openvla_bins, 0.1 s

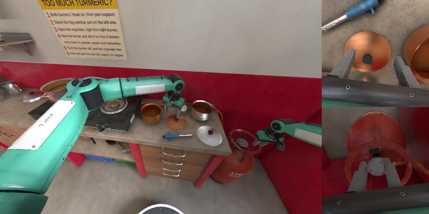R 632 243 697, 1 70 71, -99 -10 12, 30. L 69 38 660, -1 75 67, -86 -35 37, 71. Base. Head -1 40. Camera 1368, 0 -76 -65

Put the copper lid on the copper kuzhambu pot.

127 127 124 128 128 128 69 131 128 130 127 128 128 164 128 128 128 128 128
